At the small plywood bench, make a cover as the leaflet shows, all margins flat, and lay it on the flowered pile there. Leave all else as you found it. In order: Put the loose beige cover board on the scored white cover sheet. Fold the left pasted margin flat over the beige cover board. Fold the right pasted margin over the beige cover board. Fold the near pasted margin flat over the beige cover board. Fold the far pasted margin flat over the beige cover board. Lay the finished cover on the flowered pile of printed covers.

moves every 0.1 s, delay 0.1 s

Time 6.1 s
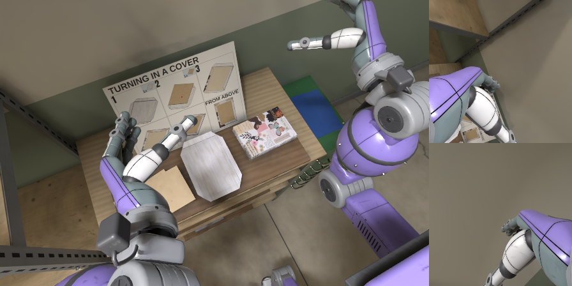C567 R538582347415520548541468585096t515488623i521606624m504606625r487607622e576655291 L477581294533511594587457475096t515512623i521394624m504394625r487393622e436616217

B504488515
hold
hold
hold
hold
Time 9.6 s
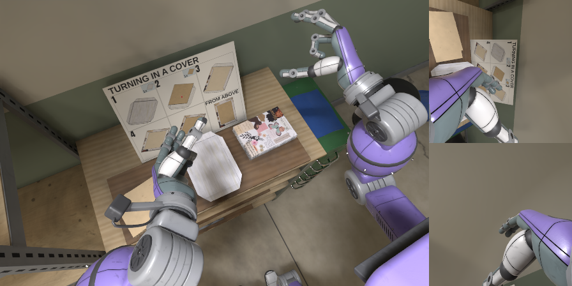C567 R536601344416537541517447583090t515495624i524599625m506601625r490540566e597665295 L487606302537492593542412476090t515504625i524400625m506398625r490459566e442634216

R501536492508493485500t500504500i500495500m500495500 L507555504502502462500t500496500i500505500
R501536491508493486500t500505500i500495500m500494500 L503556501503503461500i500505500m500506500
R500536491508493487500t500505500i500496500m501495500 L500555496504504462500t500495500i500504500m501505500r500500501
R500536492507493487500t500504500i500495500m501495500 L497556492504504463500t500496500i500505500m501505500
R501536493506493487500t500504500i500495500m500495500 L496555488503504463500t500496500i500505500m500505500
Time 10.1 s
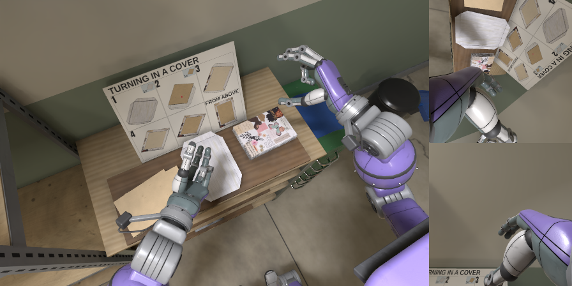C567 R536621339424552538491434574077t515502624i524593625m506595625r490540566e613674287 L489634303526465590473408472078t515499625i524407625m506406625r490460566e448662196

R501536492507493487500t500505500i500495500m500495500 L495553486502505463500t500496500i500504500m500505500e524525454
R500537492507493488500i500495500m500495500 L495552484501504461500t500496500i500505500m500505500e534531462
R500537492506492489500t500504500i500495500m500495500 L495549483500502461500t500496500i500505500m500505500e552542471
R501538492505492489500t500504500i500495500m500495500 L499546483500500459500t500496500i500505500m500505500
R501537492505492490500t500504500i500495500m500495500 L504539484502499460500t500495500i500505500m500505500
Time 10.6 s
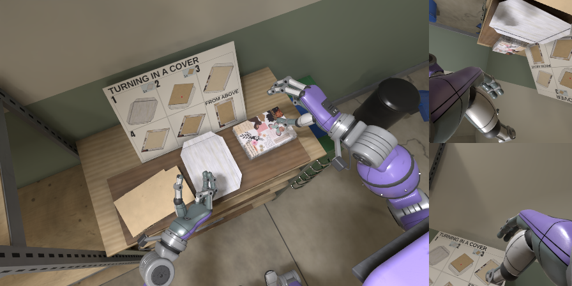C567 R537641335432564535467430563063t515507624i524585625m506587625r490540566e628677280 L485661295501453588418449474064t515493625i524415625m506413625r490460566e465680174

R501537492505492491500t500504500i500495500m500495500 L508536486502498460500i500505500m500505500
R501537492505492492500t500504500i500495500m500495500 L509531488503496460500t500495500i500505500m500505500
R501536492504493492500t500504500i500495500m500495500 L510528490504495460500i500505500m500505500
R500537492504493493500t500505500i500495500m500495500 L511526492504495460500t500495500i500505500m500505500e558509499
R501537493504492494500i500495500m500495500 L510525493505495461500t500496500i500505500m500505500e542503497
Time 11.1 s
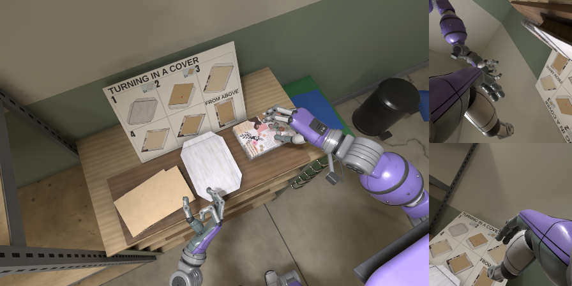C567 R537661330438572532448432551050t515513624i524577625m506579625r490540566e639675273 L488679288462464585407519467050t515487625i524422625m506421625r490460566e503695168

R501538492503492494500t500505500i500495500m500495500 L509524494505495460500t500496500i500505500m500505500e533500497
R501537492503493495500t500504500i500495500m500495500 L508524495505495461500t500496500i500505500m500505500e530499499
R500537492503494496500t500504500m500495500 L508525495505495460500t500496500i500503500m500504500e535498503
R501526494502496497500t500504500 L505517497504496472500t500496500e521499502
R501512497t500505500 L502507499502498487500i500502500r500500499e495500498
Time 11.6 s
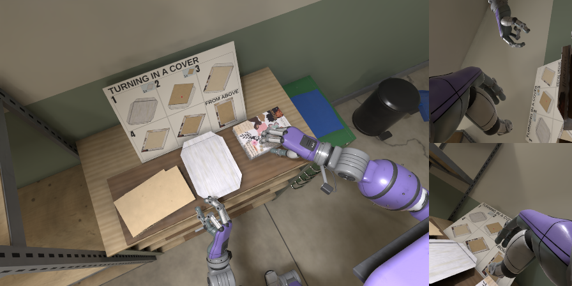C567 R538681326441575529436434540036t515520625i524570625m506571625r490540566e647672270 L491693284439494579447577465037t515481625i524429625m506428625r490460566e523696167

Rt500507499i500497499m500497499r500500499 L499501500t500499500i500500499e475500495
Rt500501500i500501500m500499500 Lt500498500i500499500e470500495
Rt499500500i500501500r500500501 Li500499500e468499496
R500500500t500499500r500500501 Le467499497
Rm500501500 Le467497500
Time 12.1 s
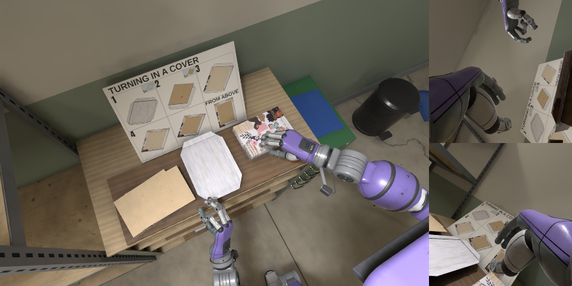C567 R538682326441576529435435539031t515524624i524570625m506569625r490540566e648672269 L491694284438496578451580465034t515478625i524429625m506429625r490460566e513696166

Rm500499500 Lt500499500e468496501
R500509498501498499500t500501500 L501507499502499490500t500497500i500501500m500501500
R501526495502496498500t500507499i500497499m500496499r500500499 L503519497503497474500t500492498i500503499m500504499r500500499
R502530494502496498500t500502500i500498500m500498500r500500499 L504525496505495463500t500496500i500505500m500505500r500500501e534505504
R501524494501497499500t500503500i500498500m500498500 L502526496506494461500t500495499i500502500m500502499r500501500e522504505
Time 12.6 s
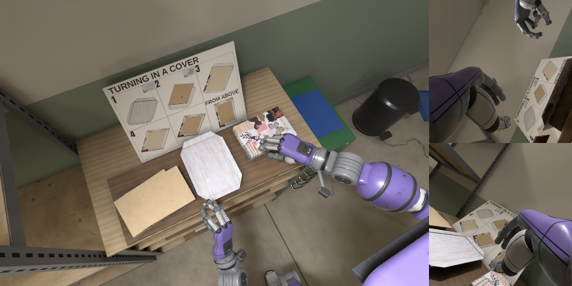C567 R538689324442576528432435535026t515527624i524569625m506567625r490540566e649671269 L492699283436509576473590466027t515473624i524431625m506431625r490459565e506695166

R500515496501498499500t501511497i499494499m500494498r500500498 L501525496505495465500t501488497i499505499m500505498r500500498e507502506
Rt500499500i500500501m500501500r500500501 L500519497504496474500t500499500i500502500m500502500r500500501e497501505
R500501500t500506498i500497499m500497499r500500499 L500512498502497484500t500496499i500503500m500503500r500499500e496501504
Rt499494502i501501501m500502502r500500501 L500506500501499493500t501491497i500506499m500506499r500499498
Rt500502500i500498499m500498500 Lt500503501i500499501m500499501r500500501
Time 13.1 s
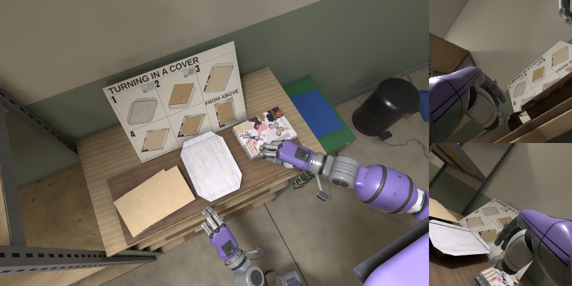C567 R538694323442576528431436533017t515532623i523565625m506564624r490540565e649670269 L492711282442534574521594473016t516467623i523436625m506436624r490459565e510696169

Rt501507499i499496499m500496499r500500498 Lt500498500i500502500m500502500r500500499
Rt500498501i500501500m500501500r500500501 Lt499510503i500497501m500496502r500501502
Ri500502501 L497500502t499509502i500496500m500495501
L492501505
L486501509m500497500
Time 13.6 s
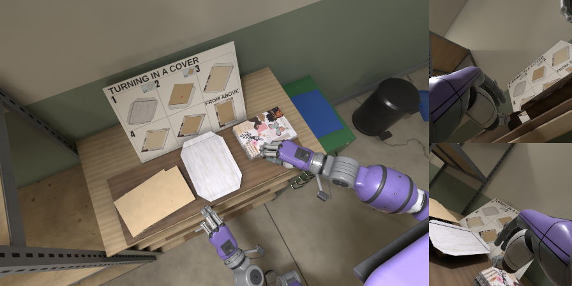C567 R538694323442576528431436533020t515530624i523565625m506565625r490540566e649671269 L491710283442534574522594473022t515471624i523434625m506434625r490460566e510697169

L481501513
Rt500499500 L481501513
L485502510
L491501506
L496500502
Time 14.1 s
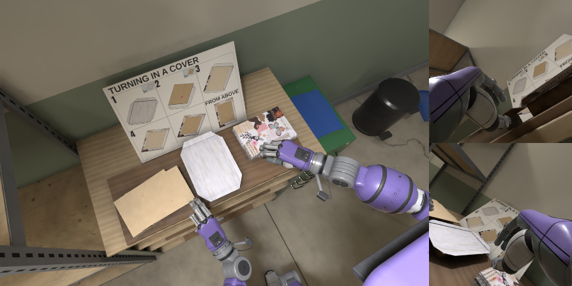C567 R538694323442576528431436533022t515528624i523566625m506565625r490540566e649671269 L483711288442534574521594474027t515474625i523433625m506432625r490460566e506698174

hold
L500500500
hold
L497500504
L493500510
L490500513
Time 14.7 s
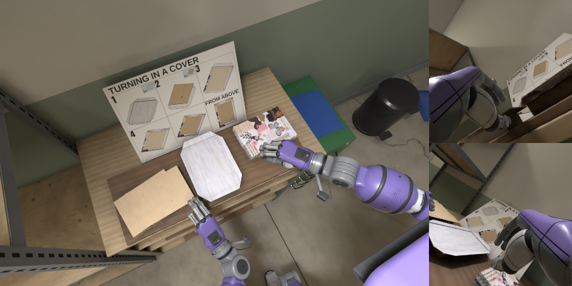C567 R538694323442576528431436533022t515528624i523566625m506565625r490540566e649671269 L482711289442534574521594473027t515474625i523433625m506432625r490460566e506698175

L489500514t500497500m500501500
L491501511t500493500i500504500m500505500
L495501506
L498502502t500494500i500504500m500505500
L499502501t500494500i500504500m500505500
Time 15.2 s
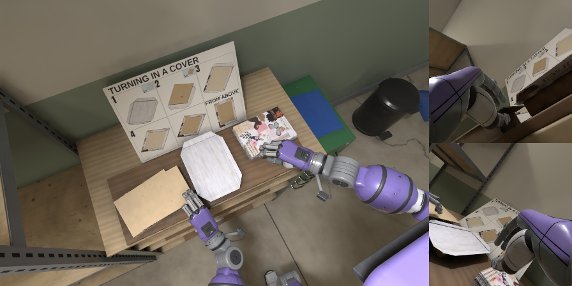C567 R538694323442576528431436533022t515528624i523566625m506565625r490540566e649671269 L477712295442534574521594473018t515469625i523435625m506436625r490460566e504698181

L499502501t500495500i500504500m500505500
Lt500494500i500505500m500505500
Lt500494500i500505500m500505500
Lt500494500i500505500m500505500
Lt500498499i500505500m500503500
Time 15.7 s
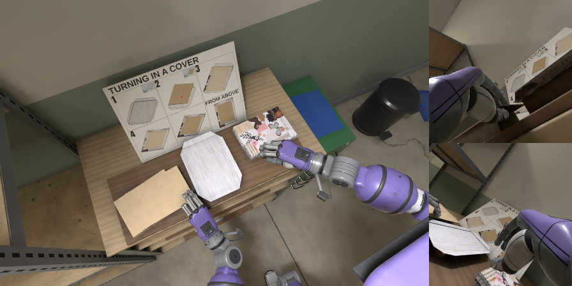C567 R538694323442576528431436533022t515528624i523566625m506565625r490540566e649671269 L477712295442534574521594473003t515461625i523442625m506443626r490460566e504698181

Lm500501499
L500499500t501485494i499505497m499507496r500500499
L502498498t503473488i498510495m499512493r500500497
L504499493t504466483i497514493m499516492
L507500487499502500500t504469484m499516492r500500497
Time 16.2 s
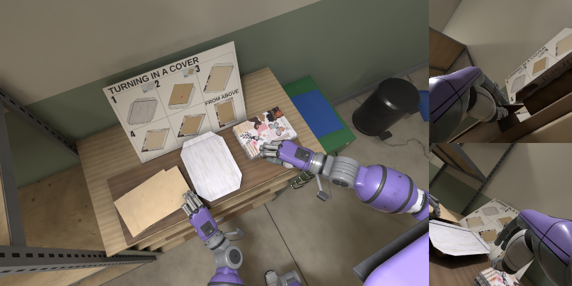C567 R538694323442576528431436533022t515528624i523566625m506565625r490540566e649670269 L477712295442534574521594474000t515458624i524445625m506445625r490460565e504698181

L509500480499505500500r500500497e491494478
L504500477500511500500m500516491
L495501478500518499500m503517491r500500497
L488502479499523499500
L484501480499525499500r500499497
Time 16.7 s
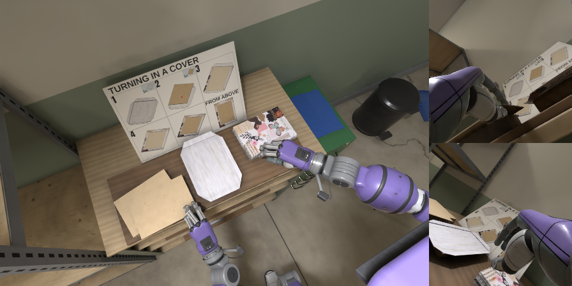C567 R538694323442576528431435533022t515528624i523566625m506565625r490540566e649670269 L479711286454533582516594471000t515457624i524445625m503445625r490460560e494694169

L482501481500525499500
L481501483500525499500
L481501485499525500500m495516491r500499498
L480501485499525500500t503471485i497512495
L479501485499525500500t501485495i498506498m497508497r500499500
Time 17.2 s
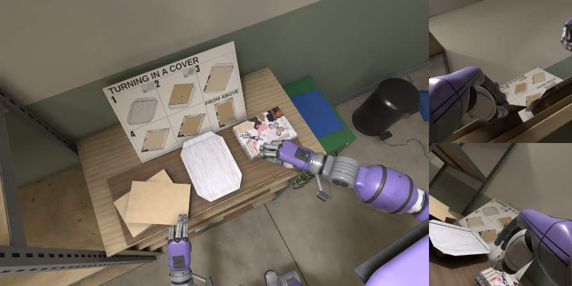C567 R538694323442576528431436533022t515528624i523566625m506565625r490540566e649670269 L472711277494533594502594467000t516458624i524446624m510445625r490459557e465676165

L478501485499525500500t500501500i499500500m500501500r500501501
L481500488499521499500i500499500m501499500
L487500492499516499500i500501500m501501500
L493500495499510500500i500501500m500499500
L497500498t500500499i500499499m500498499
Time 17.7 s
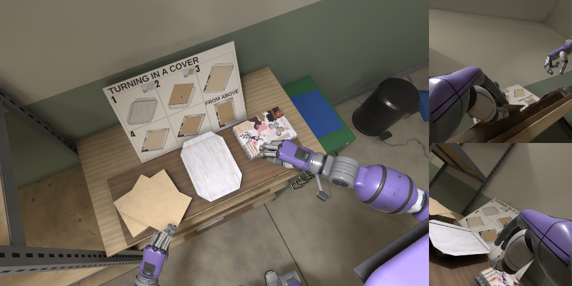C567 R538694323442576528431436533022t515528624i523566625m506565625r490540566e649670269 L463712269531534589489594468001t516461625i524445625m510444626r490459557e453666172

Lt500507499i501491500m501492499r500500502
Lt500512499i500487499m499490499r500501505
Li499489500m498493500r500501506
Lt500506501i499497501m497497501r500500506
Lt500501501i499502501
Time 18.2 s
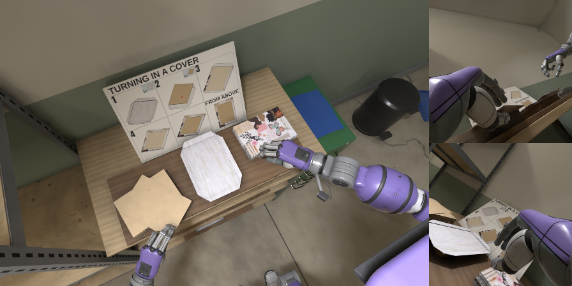C567 R538694323442576528431436533022t515528624i523566625m506565625r490540566e649670269 L463712269534535587487594468021t516470624i524434624m509435625r490460562e452666173

Lm498501500
L501500500500497500500r500500501
L502500500500492500500
L504499500500485500500
L506499500501479500500
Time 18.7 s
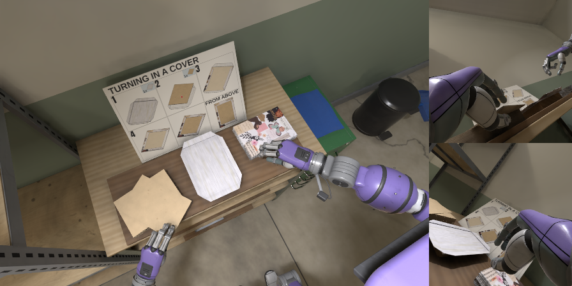C567 R538694323442576528431436533022t515528624i523566625m506565625r490540566e649670269 L463712269530535589489594467021t516472625i523435625m506435625r490460566e453666171

L508499500501475500500e515508479
L508500500500474500500
L508500501500473500500
L507500502500473500500
L507499503500474500500
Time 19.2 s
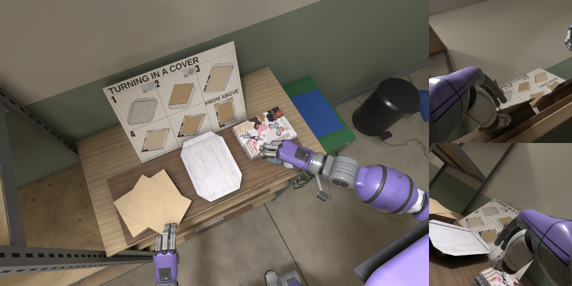C567 R538694323442576528431436533022t515528624i523566625m506565625r490540566e649670269 L465711270489534593504594466021t516471625i523435625m506435625r490460566e462671161

L506499503500474501500
L506500504500473501500e546530502
L506500505500473500500e548530509
L505500505500477500500
L503500504500484500500
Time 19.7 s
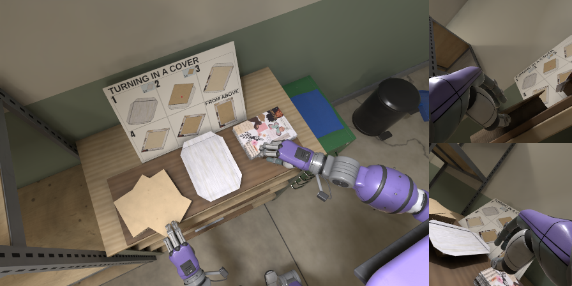C567 R538694323442576528431436533022t515528624i523566625m506565625r490540566e649670269 L467711271447534577520594472021t516471625i523435625m506435625r490460566e485687160

L502500502500490500500
hold
hold
L499500501
L497501502500502500500
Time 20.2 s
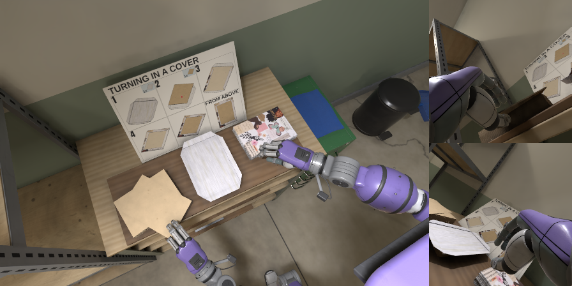C567 R538694323442576528431436533022t515528624i523566625m506565625r490540566e649670269 L467711271435535567524594476021t516471625i523435625m506435625r490460566e495692163

L495502503500504500500t499497500i500502500m500502500
L496502503t499495500i500505500m500505500
L498502503t500495500
L499502502t500494500i500505500m500505500
L499501502t500495500i500505500m500505500
